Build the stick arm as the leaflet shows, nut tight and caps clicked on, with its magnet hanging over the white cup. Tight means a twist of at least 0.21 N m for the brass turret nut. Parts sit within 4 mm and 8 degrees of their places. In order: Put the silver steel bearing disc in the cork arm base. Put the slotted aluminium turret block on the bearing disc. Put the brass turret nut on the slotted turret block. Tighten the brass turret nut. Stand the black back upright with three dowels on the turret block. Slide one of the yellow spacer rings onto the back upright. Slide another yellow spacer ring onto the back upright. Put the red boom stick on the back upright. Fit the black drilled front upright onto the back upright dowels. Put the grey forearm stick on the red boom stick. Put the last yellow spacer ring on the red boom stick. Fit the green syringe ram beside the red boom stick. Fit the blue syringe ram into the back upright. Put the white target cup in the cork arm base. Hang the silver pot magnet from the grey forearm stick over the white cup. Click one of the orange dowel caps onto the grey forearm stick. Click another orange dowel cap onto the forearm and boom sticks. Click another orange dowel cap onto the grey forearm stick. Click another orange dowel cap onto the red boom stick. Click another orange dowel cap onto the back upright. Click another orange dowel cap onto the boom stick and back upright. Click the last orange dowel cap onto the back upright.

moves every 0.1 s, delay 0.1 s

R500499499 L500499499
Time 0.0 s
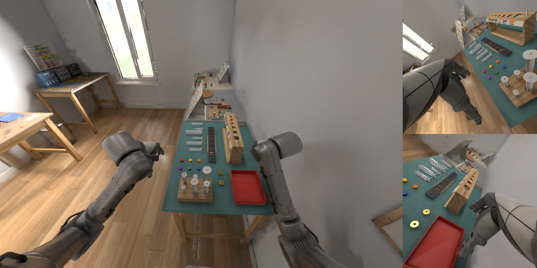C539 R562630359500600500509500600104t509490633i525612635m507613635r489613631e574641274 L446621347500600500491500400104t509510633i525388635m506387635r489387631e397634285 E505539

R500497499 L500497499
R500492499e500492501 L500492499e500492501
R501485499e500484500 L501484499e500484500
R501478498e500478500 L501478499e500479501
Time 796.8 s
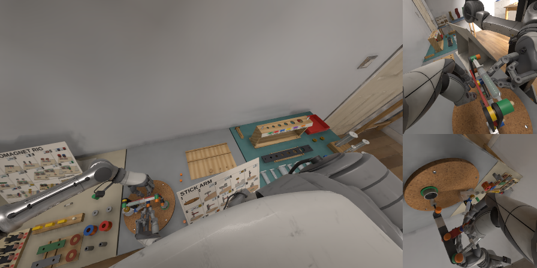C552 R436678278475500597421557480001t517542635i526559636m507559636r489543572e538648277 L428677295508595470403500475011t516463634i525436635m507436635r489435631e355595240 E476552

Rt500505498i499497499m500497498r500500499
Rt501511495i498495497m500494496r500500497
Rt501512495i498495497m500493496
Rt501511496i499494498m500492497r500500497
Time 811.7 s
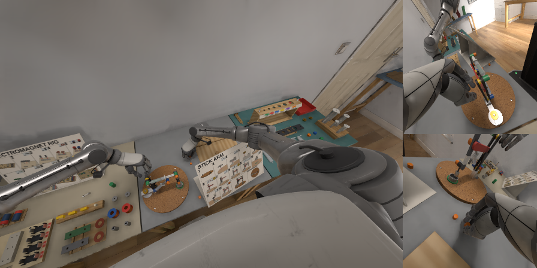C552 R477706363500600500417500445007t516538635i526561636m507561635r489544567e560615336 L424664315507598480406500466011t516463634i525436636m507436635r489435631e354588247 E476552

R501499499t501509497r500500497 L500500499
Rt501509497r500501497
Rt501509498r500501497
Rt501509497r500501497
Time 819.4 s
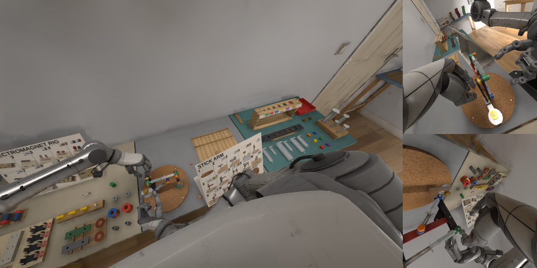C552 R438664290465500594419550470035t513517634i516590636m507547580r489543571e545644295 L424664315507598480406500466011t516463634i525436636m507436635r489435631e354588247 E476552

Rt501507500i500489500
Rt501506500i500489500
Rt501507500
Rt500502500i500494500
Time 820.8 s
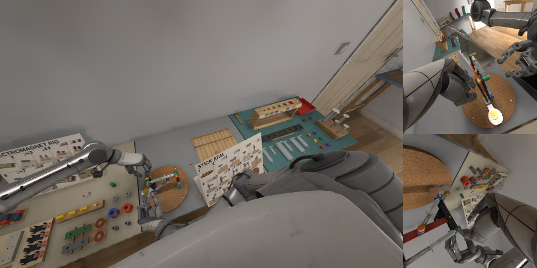C552 R438664290465500594419550470012t515530634i516570635m507547580r489544571e545644295 L424664315507598480406500466011t516463634i525436636m507436635r489435631e354588247 E476552

R516486492490498495500e512498505
R519477506487497493500
R520470523485496492500
R518467536484496492500
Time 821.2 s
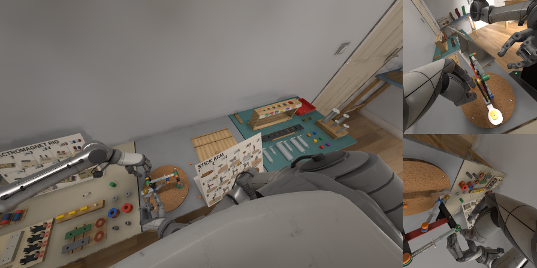C552 R443659289463514592423551461012t515531634i516570635m507547580r489544571e550643298 L424664315508598480406500466011t516463634i525436636m507436635r489435631e355588248 E476552

R517468543483496492500
R514475547483497492500
R512482549483499492500
R510491551483500492500
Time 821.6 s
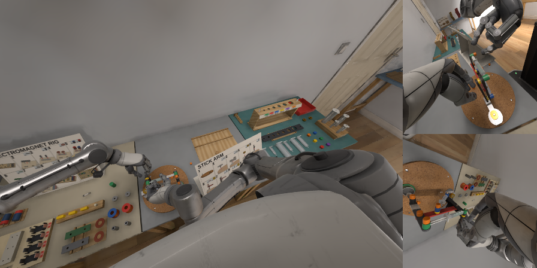C552 R450648306460541582433548444012t515531634i516570635m507547580r489544571e558633316 L424664315507598480406500466011t516463634i525436636m507436635r489435631e354588247 E476552

R508499552483501492500
R506506554483502492500
R504511553483503492500
R502515552483503492500
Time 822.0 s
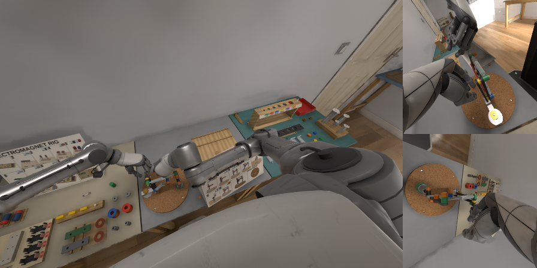C552 R453649331469567567437539432012t515530634i516570635m507547580r489544571e565613337 L424664315507598480406500466011t516463634i525436636m507436635r489435631e354588247 E476552

R501518550483503491500
R501521544483502491500
R500522536482501491500
R499523525483500491500
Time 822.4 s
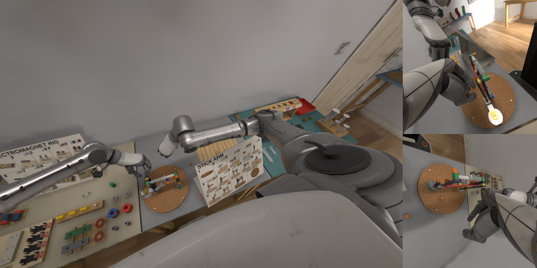C552 R454657348479583552439531427012t515530634i516570635m507547580r489544571e564603344 L424664315507598480406500466011t516463634i525436636m507436635r489435631e354588247 E476552

R497524513484498490500
R496525498484496489500
R495525486485495489500
R495526472486493489500
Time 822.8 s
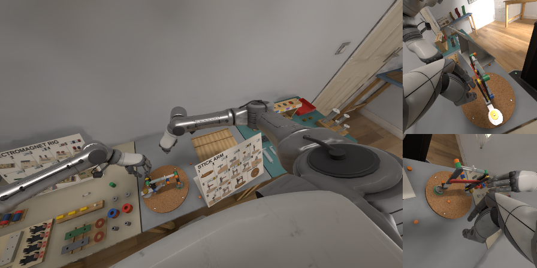C552 R453668354491595529445520419012t515530634i516570635m507547580r489544571e553597349 L424664315507598480406500466011t516463634i525436636m507436635r489435631e354588246 E476552

R494527463486492489500
R494529461486492489500
R494533462487492489500
R495539470488494490500
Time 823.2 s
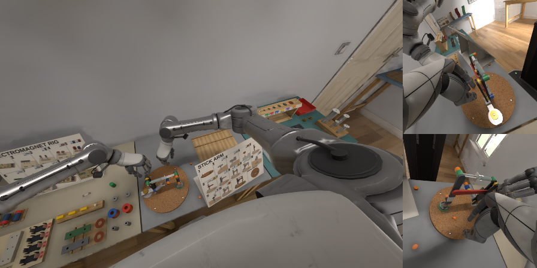C552 R451681340505600508457510410012t515530634i516570635m507547580r489544571e538602346 L424664315507598480406500466011t516463634i525436636m507436635r489435631e354588247 E476552

R496544480489495492500
R499541489493497496500
R501533496
R502519499
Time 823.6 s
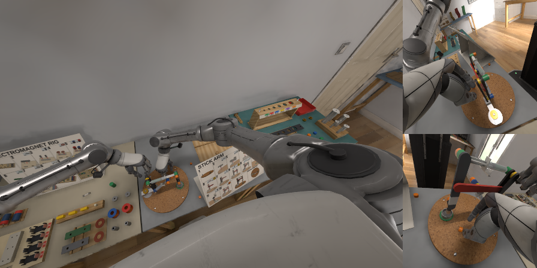C552 R449699330516598493465499406012t515530634i516570635m507547580r489544571e522611336 L425664315507598480406500466011t516463634i525436636m507436635r489435631e355588247 E476552

hold
hold
R502499500
hold
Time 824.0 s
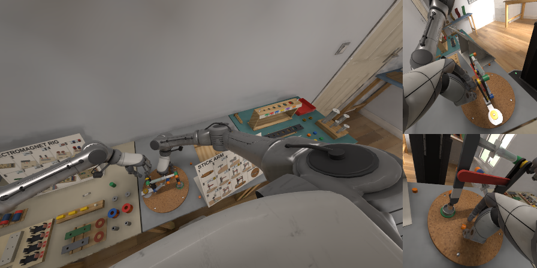C552 R449704330516599493465500407012t515530634i516570635m507547580r489544571e519613334 L424664315507598480406500466011t516463634i525436636m507436635r489435631e354588247 E476552

hold
hold
R502502498501494501500
R502505497501487502500 L502499499
R501506496501486502500
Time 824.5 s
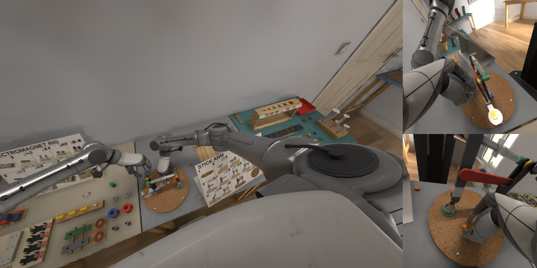C552 R450705330515599495470500405012t515530634i516570635m507547580r489544571e518613333 L424664315507598480406500466011t516463634i525436636m507436635r489435631e354588247 E476552

R501506496501488501500
R502506498501493501500
R502506499
R502506499
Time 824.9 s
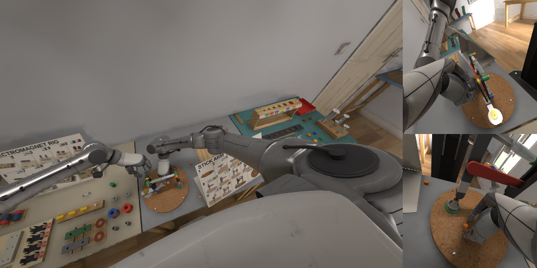C552 R450708329514599498484500401012t515530634i516570635m507547580r489544571e513613330 L425664315507598480406500466011t516463634i525436636m507436635r489435631e355588247 E476552

R502505499
R502503499
hold
Ri500501500
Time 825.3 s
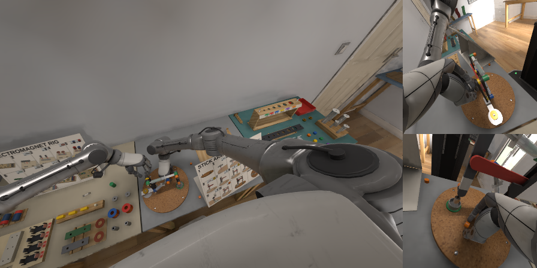C552 R450710329514599498484500401012t515530634i516570635m507547580r489544571e512614329 L425664315507598480406500466011t516463634i525436636m507436635r489435631e354588247 E476552

Rt500501500i500499500
Rt501504500i500496500
hold
Ri500495500
R501500500t500503500i500494500
Rt501503501i501494500
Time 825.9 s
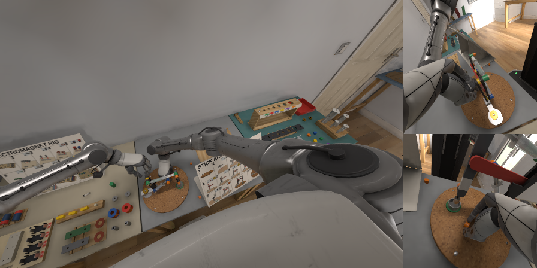C552 R450710329514599498484500401008t516534634i516568636m507547580r489544571e511614329 L425664315507598480406500466011t516463634i525436636m507436635r489435631e354588247 E476552

R502499500i501494500
R502496500t501504500i501493499
R502493499t500503499i500496499
R501486499t501508497i501493497m500500498r500500498e503493508
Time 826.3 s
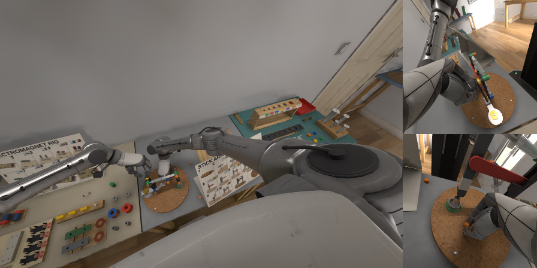C552 R450709329514599498484500401003t516535635i517563636m507547580r489544571e513614330 L425664315507598480406500466011t516463634i525436636m507436635r489435631e355588247 E476552

R502482499t501510497i501491497m500500496r500500497e505491511
R502486499t501510497r500500497e503494508
Rt501510497m500500497r500500497e498499502
Rt501510497m500500497r500500497
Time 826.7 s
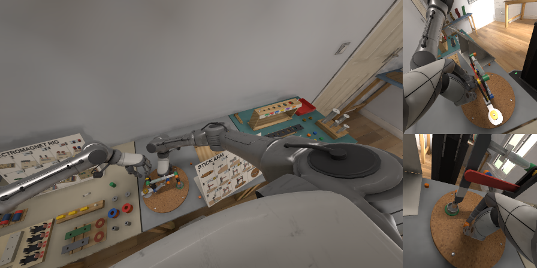C552 R450704329514599499484501401002t516537634i517563636m507547577r489544569e516611334 L425664315507598480406500466011t516463634i525436636m507436635r489435631e355588247 E476552

Rt501510497i502491497m500500497r500500497
R501496499t501509498i502490497m500500497r500500497
R501482499500499500500t501509498m500500497r500501497
R501467501500499501500
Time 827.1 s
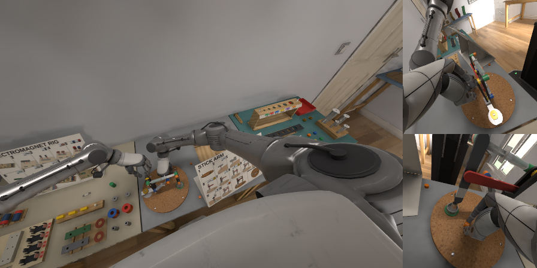C552 R450702329514599498484501401002t516537634i518563636m507547573r489544565e517610335 L425664315508598480406500466011t516463634i525436636m507436635r489435631e355588247 E476552

R502456507502503503500t501509497i501491497m500500497r500501497
R503451514505508506500
R503451522507510507500t501509497m500500497r500501498
R503453527507511508500e531476522
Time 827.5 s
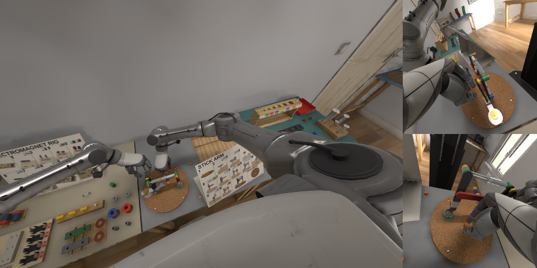C552 R450686332509600502480504402002t516536634i517562636m507547570r489545562e527605343 L425664315508598480406500466011t516463634i525436636m507436635r489435631e355588247 E476552

R502454530507511508500
R502455531507511508500m500501499r500501499
R502456531508511508500
R503457530508512508500
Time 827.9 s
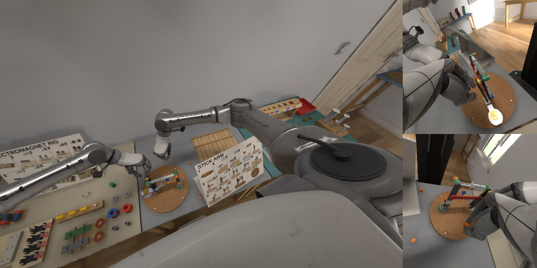C552 R450664346498599514461512409003t516536634i517562636m507548568r489546560e543592352 L424663315508598480406500466011t516463634i525436636m507436635r489435631e354588247 E476552

R504460522509513509500
R505465511510513509500
R506472495510513508500
R507479481510514508500
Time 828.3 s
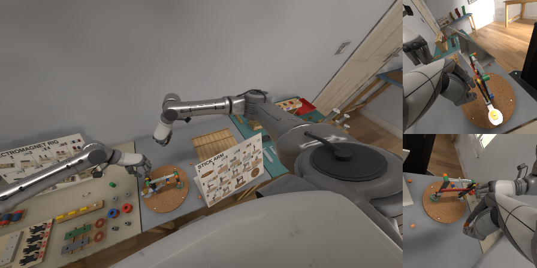C552 R450650355491596527445518418003t516536634i517562636m507548568r489547560e552588353 L424664315508598480406500466011t516463634i525436636m507436635r489435631e354588246 E476552

R508488466511514508500
R508496454511513507500
R508503446509512505500
R508507444508511505500
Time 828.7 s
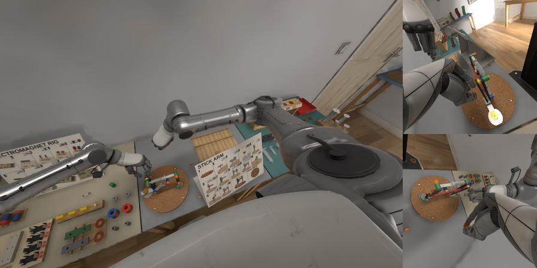C552 R453643340488588545427523436003t516536634i517562636m507548568r489547560e561599347 L424663315507598480406500466011t516463634i525436636m507436635r489435631e354588247 E476552

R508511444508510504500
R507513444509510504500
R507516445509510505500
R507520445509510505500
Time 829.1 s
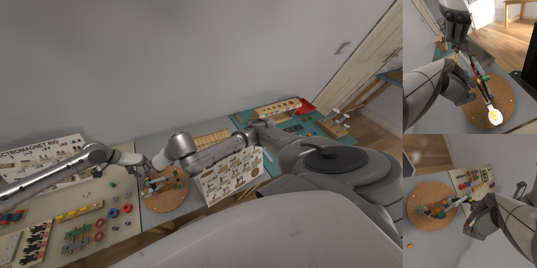C552 R456647321490583555418525449002t516537634i517562636m507548568r489547560e559615337 L424663315507598480406500466011t516463634i525436636m507436635r489435631e354588247 E476552

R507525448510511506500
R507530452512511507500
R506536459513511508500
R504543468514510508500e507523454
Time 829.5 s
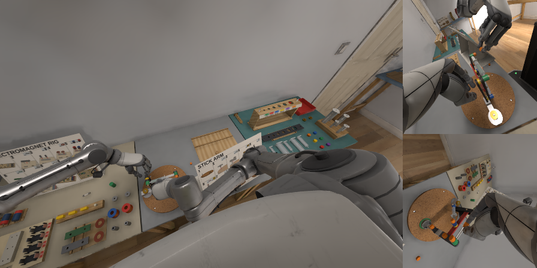C552 R459657300493573568408522467002t516537634i517562636m507548568r489547560e557634315 L424663315507598480406500466011t516463634i525436636m507436635r489435631e354588247 E476552

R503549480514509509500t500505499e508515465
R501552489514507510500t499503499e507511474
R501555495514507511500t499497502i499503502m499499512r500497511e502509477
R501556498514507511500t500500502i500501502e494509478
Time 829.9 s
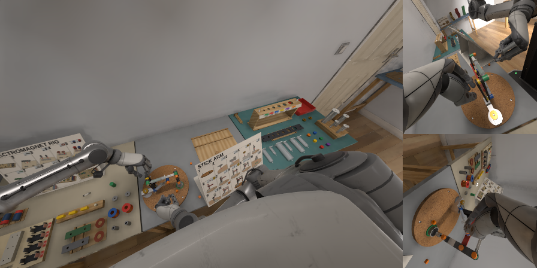C552 R459676292496557582402515485000t517543633i518556634m507548568r489547560e559642298 L424664315507598480406500466011t516463634i525436636m507436635r489435631e354588248 E476552

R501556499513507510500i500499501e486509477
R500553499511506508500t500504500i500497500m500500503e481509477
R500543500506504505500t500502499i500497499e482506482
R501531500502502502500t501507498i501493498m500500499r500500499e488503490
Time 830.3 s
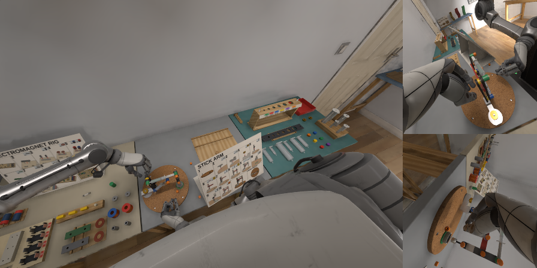C552 R459698292498539592400502497000t517542635i518557636m506547580r489544571e554646287 L424664315507598480406500466011t516463634i525436636m507436635r489435631e354588247 E476552

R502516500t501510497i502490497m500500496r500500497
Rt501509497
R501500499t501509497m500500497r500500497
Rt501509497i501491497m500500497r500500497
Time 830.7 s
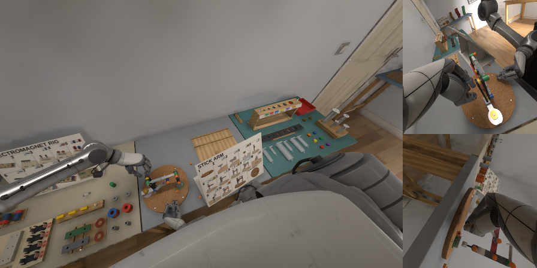C552 R459707292499537593400500499000t517544634i518555636m506547577r489544568e551647284 L424664315507598480406500466011t516463634i525436636m507436635r489435631e354588248 E476552

R501499501499499500500t501509497m500500497
R503499507495496499500t500504498i500497498m500500499r500500499
R505498513491492499500t499495499i499508500m500500504r500500503
R506497516489490499500t498489500i498516501m500500506r500500505
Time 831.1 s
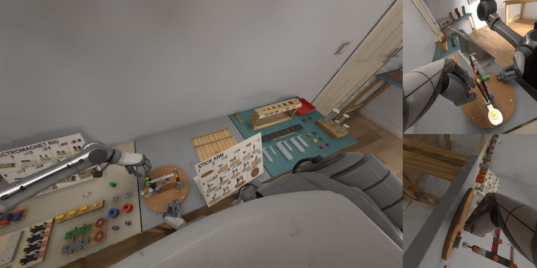C552 R460707294496542591400501495000t517542634i518554635m506547574r489544566e555646290 L424664315508598480406500466011t516463634i525436636m507436635r489435631e355588248 E476552

R506496517489490499500i498514500m500500505r500500505
R506496516489490498500i499510500
R506497515489490498500m500500501
R505498514490491499500t500499500
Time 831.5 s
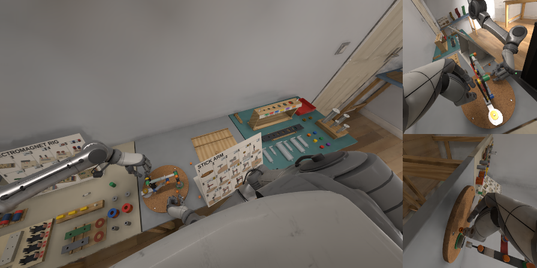C552 R461706300484557581402502480010t516532634i517569636m507547580r489544571e563639304 L424664315507598480406500466011t516463634i525436636m507436635r489435631e354588247 E476552

R504500512492493499500t500499500
R502503508495496500500
R501505505498498500500
R500506503e495498504
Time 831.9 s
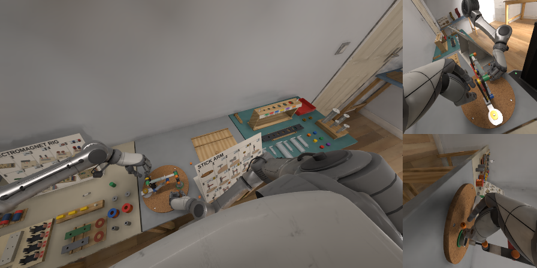C552 R462707304478564574404500472011t515532634i517570636m507547580r489544571e565635310 L424664315507598480406500466011t516463634i525436636m507436635r489435631e354588247 E476552

R500506502
R499505502
R499504503
hold
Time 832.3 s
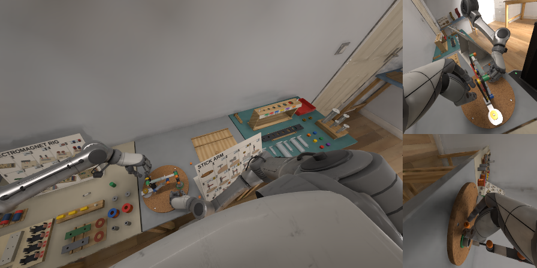C552 R461710306478564573404500471011t515531634i517570636m507547580r489544571e564635311 L424664315507598480406500466011t516463634i525436636m507436635r489435631e354588247 E476552

hold
Rt500502500i500498500
R501500500t501505500i501495500
Rt501505500
Rt501505500i501494500
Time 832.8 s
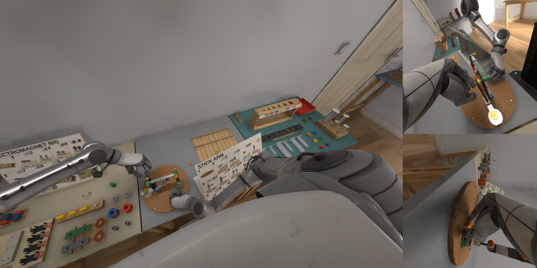C552 R461710306478564573404500471009t516533634i516569636m507547580r489544571e563635311 L424664315507598480406500466011t516463634i525436636m507436635r489435631e354588247 E476552

Rt501504500i501493499
Rt501504500i501492499
Rt500501500i501495499
Rt500504498i501493498m500500499r500500499
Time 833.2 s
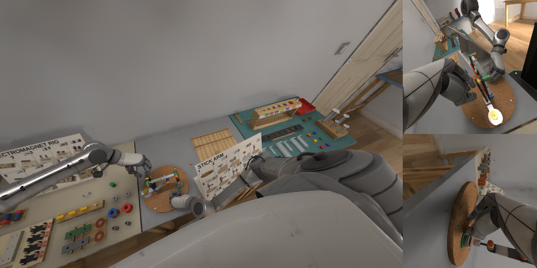C552 R461710306478564573404500471002t516538635i517565636m507547580r489544571e564635311 L424664315507598480406500466011t516463634i525436636m507436635r489435631e354588247 E476552

R501500500t501509497i502489496m500500496r500500497
R501499500t501509497
Rt501509497m500500497r500500497
R501497499t501507498i501493498m500500497r500500497
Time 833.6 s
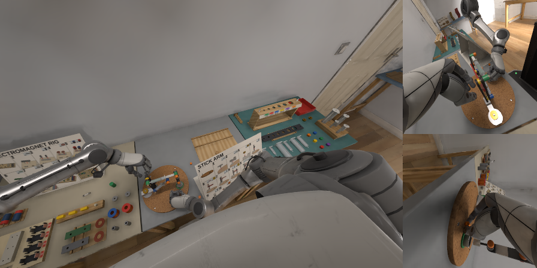C552 R461710306478564573404500471001t516538634i517563636m507547577r489544569e564635311 L424664315507598480406500466011t516463634i525436636m507436635r489435631e354588247 E476552

R501495499t500504499i500495499m500500497r500500497
Ri500496499m500500497r500500497
Rt500505499m500500498r500501498
hold
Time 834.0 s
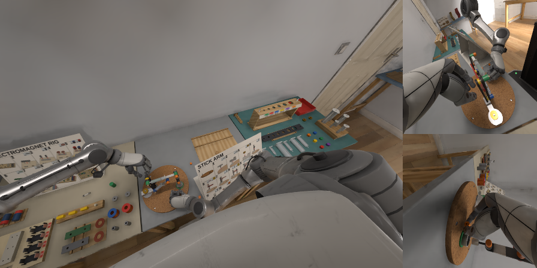C552 R461709306478565573404500471002t516537634i517564636m507548574r489544565e564635312 L424664315507598480406500466011t516463634i525436636m507436635r489435631e354588247 E476552

hold
hold
R500499497500504500500
R499499493499508500500
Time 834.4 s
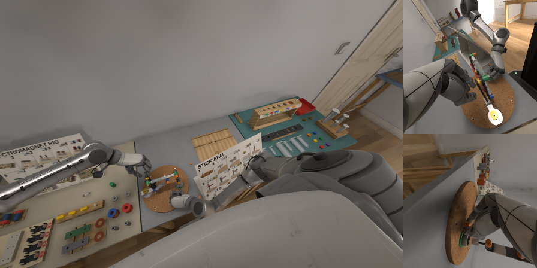C552 R461709306480565574404500473002t516538634i517564636m507548573r489545564e564635311 L424664315507598480406500466011t516463634i525436636m507436635r489435631e354588247 E476552

R499498490499511500500
R499498490499513500500
R498498488498514500500e490513476
R498499488498516500500e488513474
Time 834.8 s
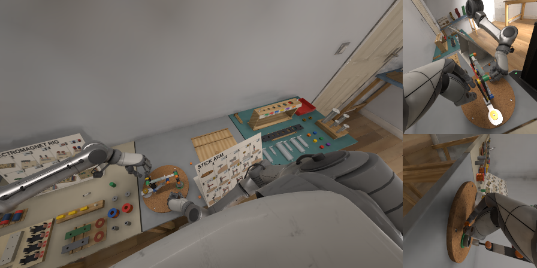C552 R461709302491566574401500488002t516538634i517564636m507548573r489545564e562639304 L424664315507598480406500466011t516463634i525436636m507436635r489435631e354588247 E476552

R498499488499517500500e487513471
R498499486499517500500
R498499487498516500500
R498499487498516500500t501507498i501493498
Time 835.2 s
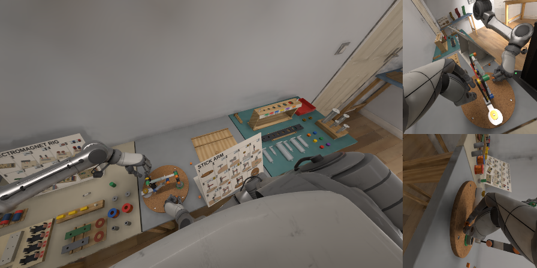C552 R460709297509569572401500513002t516538634i517564636m507548573r489545564e557645292 L424664315507598480406500466011t516463634i525436636m507436635r489435631e354588247 E476552

R498499489499515500500t501506498i501494498m500500499
R498499490499513500500t501507498
R499499491499511500500t501506498r500500499
R500500492499510501500t501505499i501495499
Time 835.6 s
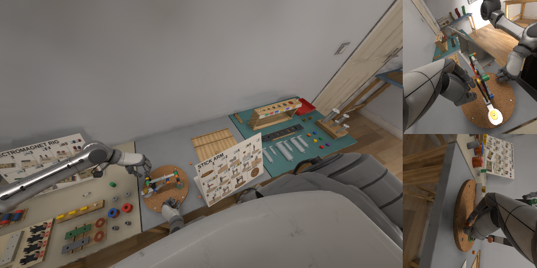C552 R460709293524570567406500533002t516538634i517564636m507548572r489545564e551648280 L424664315507598480406500466011t516463634i525436636m507436635r489435631e354588248 E476552

R500502496r500500501
R501503498500502500500m500500501
R501502500
R501501500t500504499i500496499
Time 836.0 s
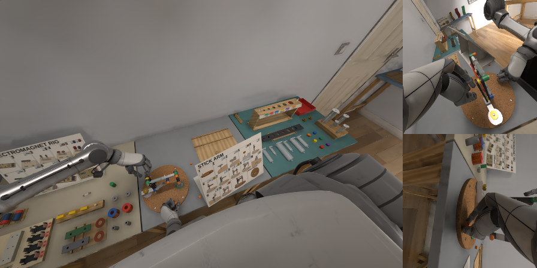C552 R460710291528571565408500540002t516538634i517564636m507548573r489545565e549649275 L424664315507598480406500466011t516463634i525436636m507436635r489435631e354588248 E476552

Rt500501500i500499500m500500499
Rt500499500i500501500m500500499r500500499
hold
Ri500502500
